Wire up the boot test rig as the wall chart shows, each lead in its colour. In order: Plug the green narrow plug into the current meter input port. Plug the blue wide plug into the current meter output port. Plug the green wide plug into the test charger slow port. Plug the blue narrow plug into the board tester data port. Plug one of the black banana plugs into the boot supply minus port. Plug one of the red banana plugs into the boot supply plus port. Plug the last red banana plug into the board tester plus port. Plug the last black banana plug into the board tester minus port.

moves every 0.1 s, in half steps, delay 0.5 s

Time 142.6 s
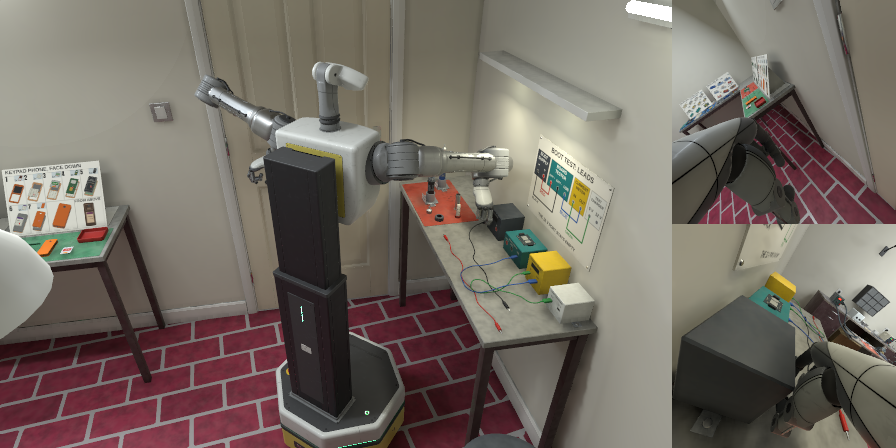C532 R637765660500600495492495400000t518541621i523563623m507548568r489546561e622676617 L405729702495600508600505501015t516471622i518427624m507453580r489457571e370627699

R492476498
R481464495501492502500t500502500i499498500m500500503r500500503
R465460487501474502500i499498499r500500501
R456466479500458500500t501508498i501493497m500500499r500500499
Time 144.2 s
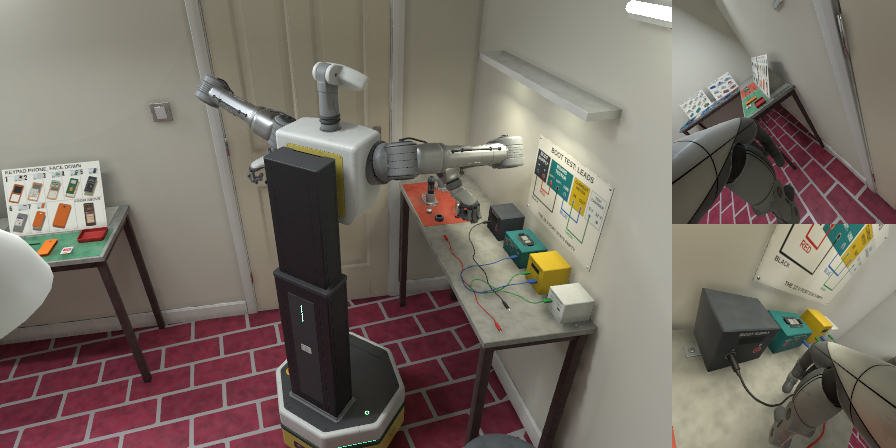C532 R616756651503600498566496425010t517532622i518569623m507547580r489543571e629663607 L405729702495600508600505501015t516471622i518427624m507453580r489457571e371627699

R460524474503446501500
R465522479503452501500
R472516484500462500500
R482510489500476500500
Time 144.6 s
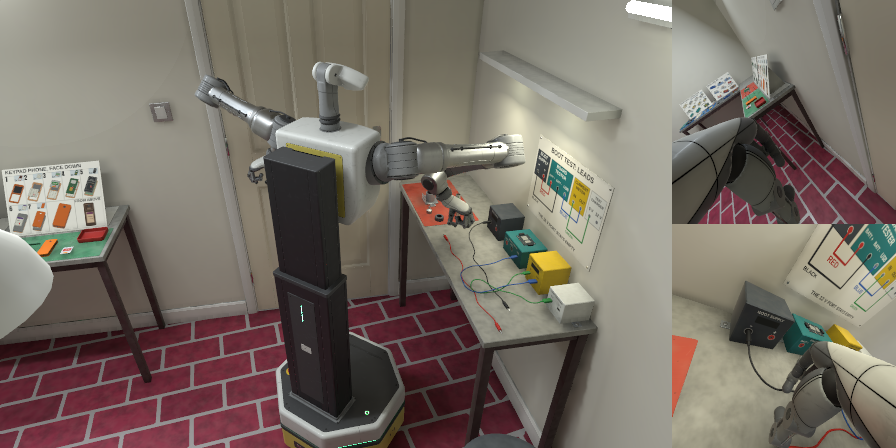C532 R607760646504600499591496459010t517532622i518569623m507547580r489543571e630662607 L405729702495600508600505501015t516471622i518427624m507453580r489457571e371627699

hold
hold
hold
hold
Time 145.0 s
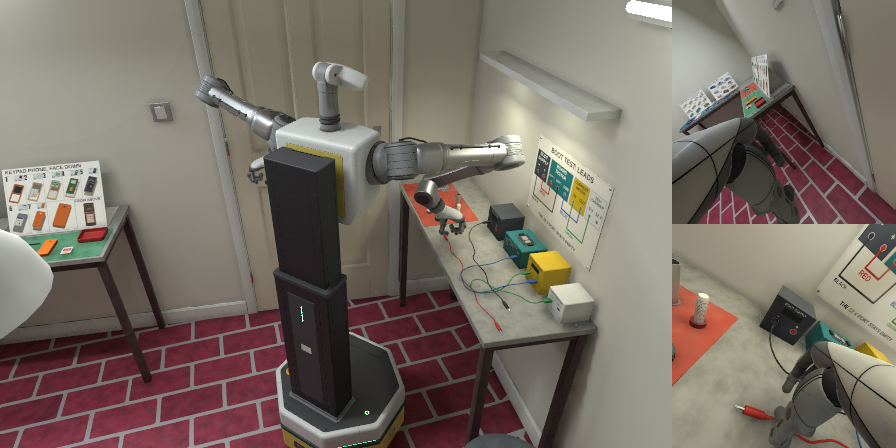C532 R599766641503600502600497498010t517532622i518569623m507547580r489543571e629664608 L405729702495600508600505501015t516471622i518427624m507453580r489457571e371627699

hold
R502500496
hold
hold
hold
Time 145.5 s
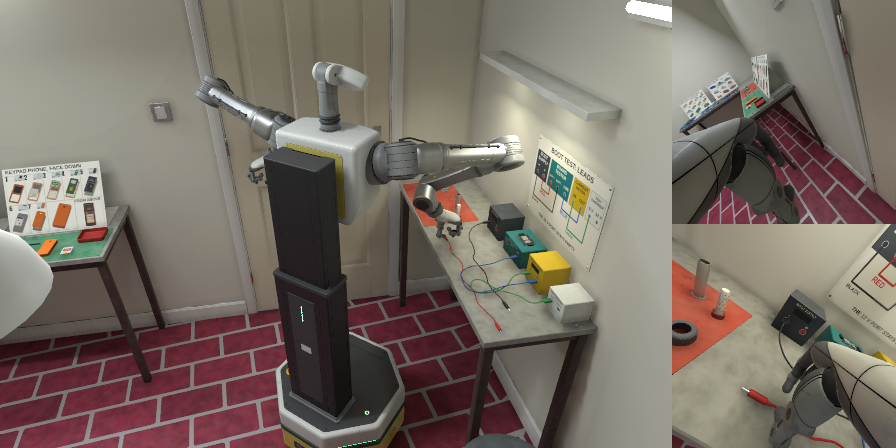C532 R596767640503600502600497509010t517532622i518569623m507547580r489543571e629664608 L405729702495600508600505501015t516471622i518427624m507453580r489457571e371627699

R499506510
R496516521
R495524524
R496528518502500499500
R499526510
R498522501
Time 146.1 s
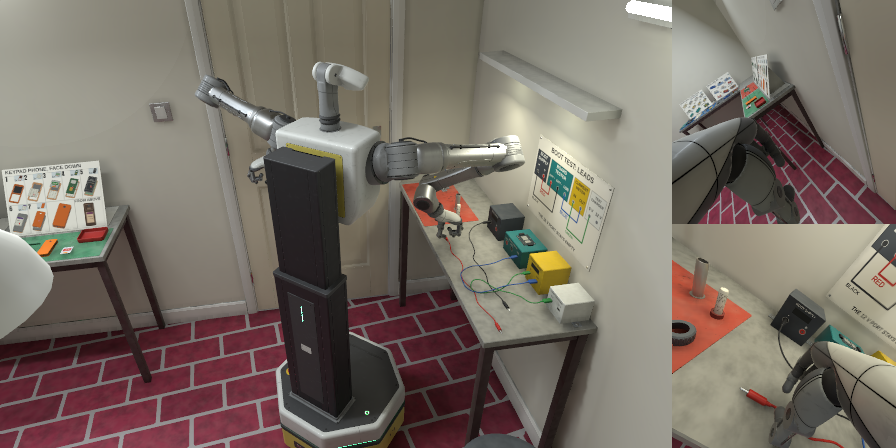C532 R597767640503600502600497508010t517532622i518569623m507547580r489543571e629664608 L405729702495600508600505501015t516471622i518427624m507453580r489457571e371627699

hold
R501508497t500501501i500499501
Rt500503501i500496501
hold
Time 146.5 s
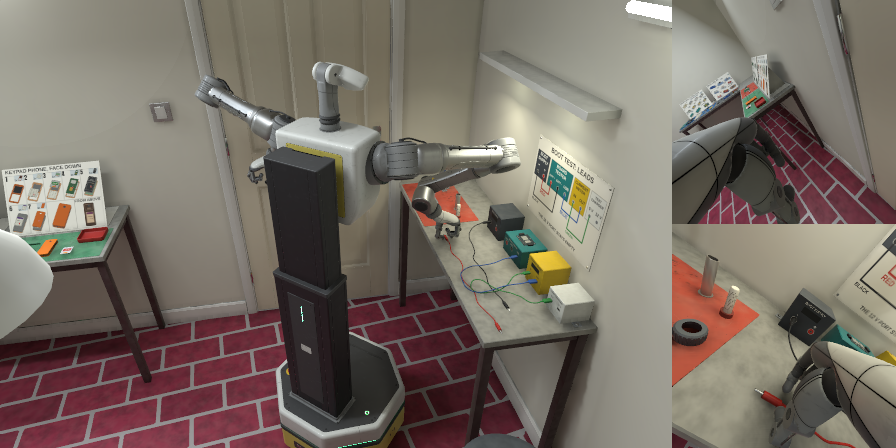C532 R596772645503600502600497508010t517532622i518569623m507547580r489543571e627668611 L405729702495600508600505501015t516471622i518427624m507453580r489457571e371627699

hold
R501508497t501504500i501495500
hold
Rt501504500
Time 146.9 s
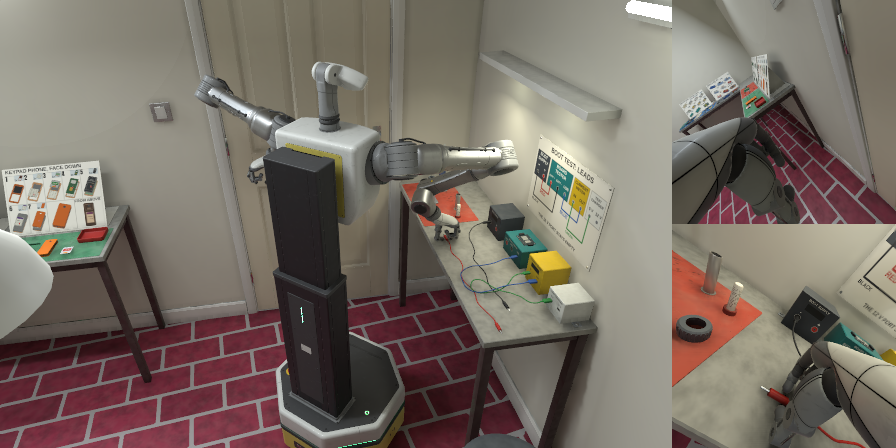C532 R596774645504600503600496508010t517532621i518570623m507547580r489543571e626670612 L405729702495600508600505501015t516471622i518427624m507453580r489457571e371627699

Rt500504501i500496501
Ri500496501
Rt500504501
Rt501505500i501495500
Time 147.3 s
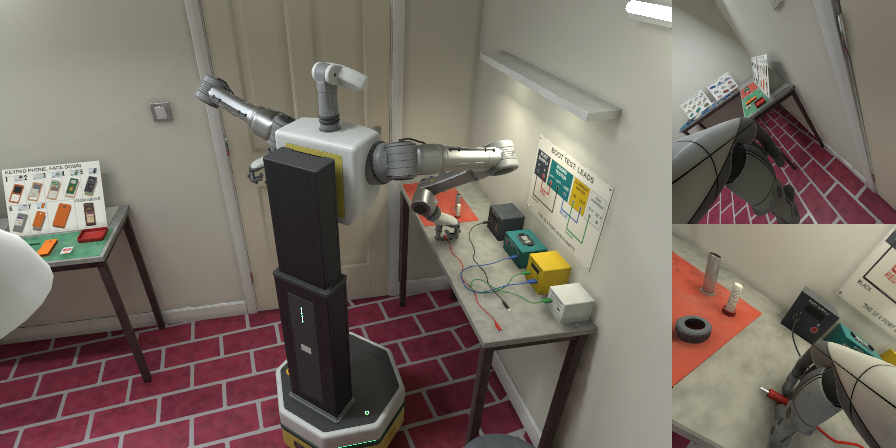C532 R596774645504600503600496508007t517534622i518568623m507547580r489543571e626670612 L405729702495600508600505501015t516471622i518427624m507453580r489457571e371627700

Rt501505500
Rt501505500i501494500
Rt500501499i500498499
Rt500503498i500495498m500500499r500500499
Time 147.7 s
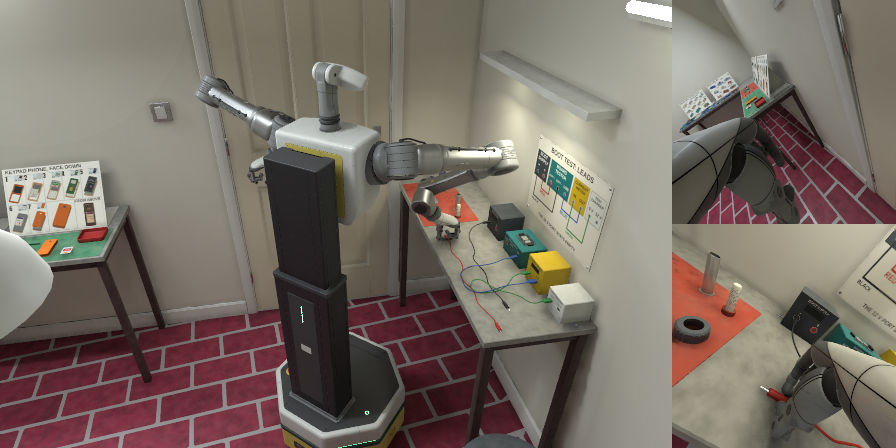C532 R596774645504600503600496508002t518539622i518567624m507547580r489543571e626670612 L405729702495600508600505501015t516471622i518427624m507453580r489457571e371627699

Rt500506497i501492497m500500496r500500497
Rt500507498
Rt500506498m500500496r500500497
Rt500506498m500500497r500500497
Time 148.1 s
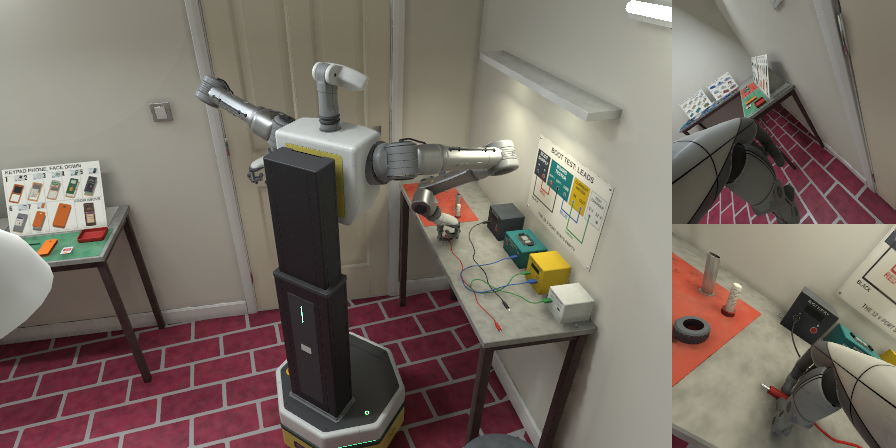C532 R596773645504600503600495508000t518543623i519566624m507547580r489543571e626670612 L405729702495600508600505501015t516471622i518427624m507453580r489457571e371627699

Rt500505498m500500497r500500497
Rt500505498m500500497r500500497
Rt500508497i502490496m500500497r500501497
Rt501514494i503484493m500500497r500501497
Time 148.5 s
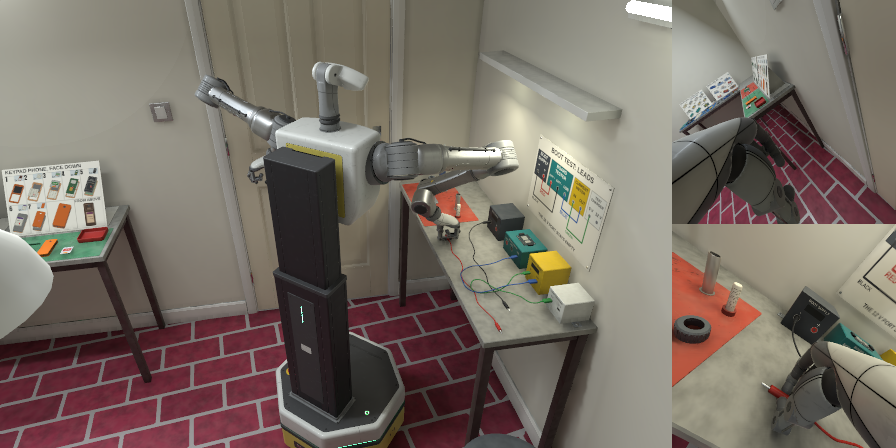C532 R596774646504600503600496508000t519544621i519566623m507547577r489544569e626670612 L405729702495600508600505501015t516471622i518427624m507453580r489457571e371627699

Rt502518492i504480491m500501497
Rt502518492i504480491r500501498
R498504497t502518492m500501498r500501498
R498496497t502517492i504481491
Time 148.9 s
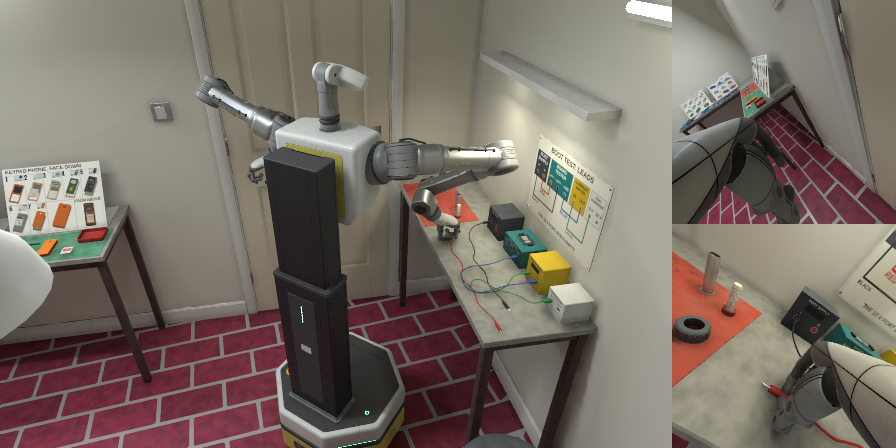C532 R596774646504600503600496508000t519544621i518566623m507547573r489544565e626670612 L405729702495600508600505501015t516471622i518427624m507453580r489457571e371627699

R498484497t502518492m500501499r500501499
R502472496500506500500t502518491
R508464498501514502500t502519491
R517466497502528503500t502519491
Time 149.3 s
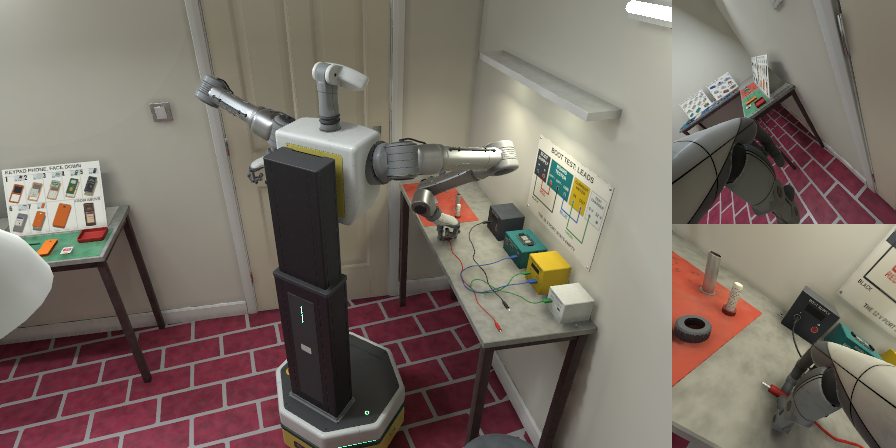C532 R596774646504600503600496508000t519545621i519565622m507548569r489545562e626670612 L405729702495600508600505501015t516471622i518427624m507453580r489457571e371627699

R526470497503540505500t502519491
R530474497505546504500t502519490
R530478497506548506500t502519490
R530480497504550507500t502519490
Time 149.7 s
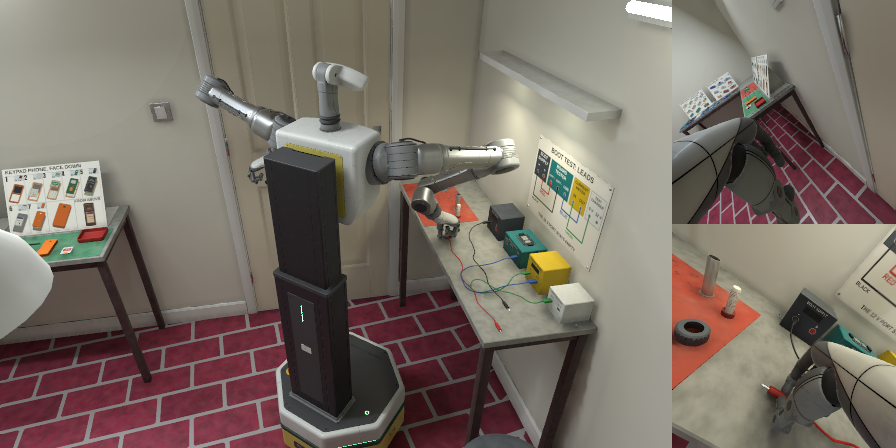C532 R596771645504600503600496507000t519544622i519564623m507549568r489546561e627668612 L405729702495600508600505501015t516471622i518427624m507453580r489457571e370627699

R530478497503550505500t502519491
R530478497505548504500t502519491
R530480497505548504500t502519491
R530484497506550506500t502519490
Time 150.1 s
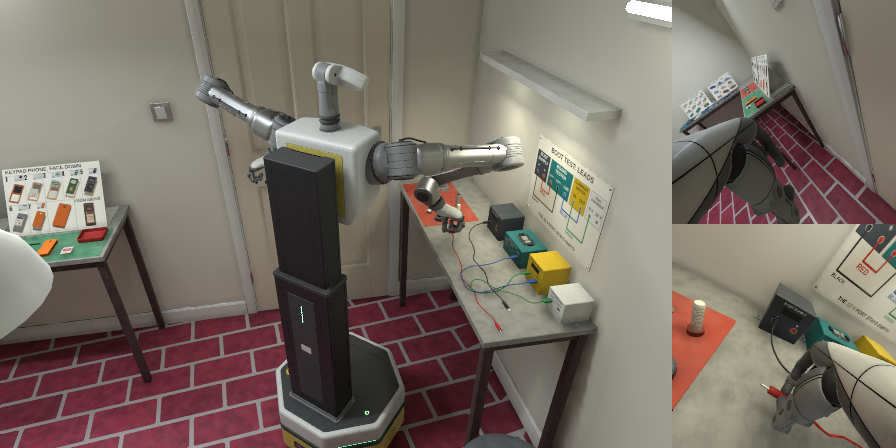C532 R601765645502600504598499481000t519544622i519564623m507549568r489546561e629665607 L405729702495600508600505501015t516471622i518427624m507453580r489457571e370627699

R530488497504550507500t502519490
R531492494504550507500t501519490
R531496494505548504500t501519491
R531502494505548504500t501519491
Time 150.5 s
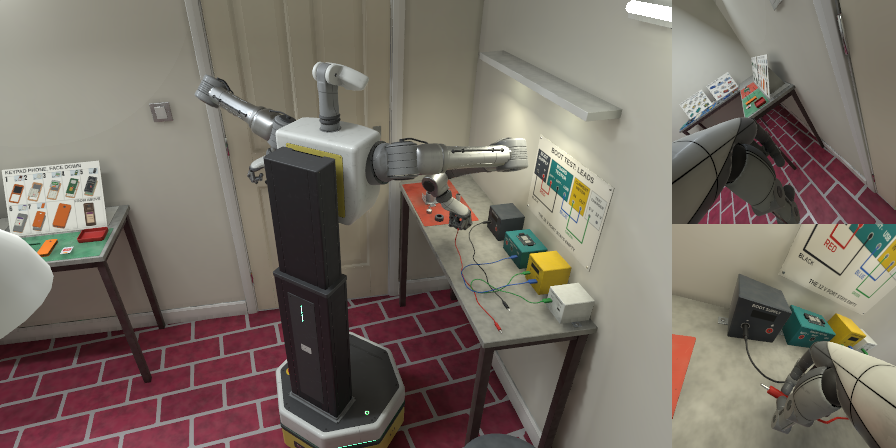C532 R607760645500600507585504447000t519545622i519564623m507549568r489546561e631663602 L405729702495600508600505501015t516471622i518427624m507453580r489457571e370627699

R529508495506548506500t501519491
R532516496506550506500t501519490
R536520495505548504500t501519490
R542520497505538504500t501519490
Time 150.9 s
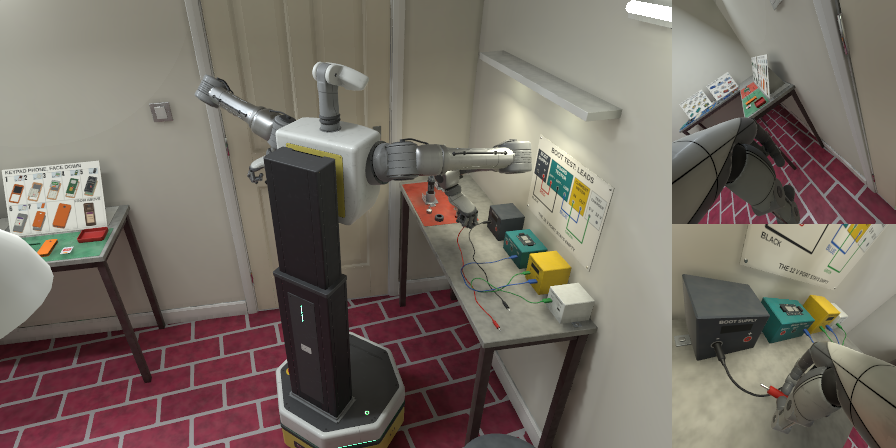C532 R613758645499599511560509421000t519545622i519564623m507549568r489546561e633663597 L405729702495600508600505501015t516471622i518427624m507453580r489457571e370627699

R546518497504528502500t501519491
R543514499503516501500t501519491
R536510503t501519491
R522504502t501519490
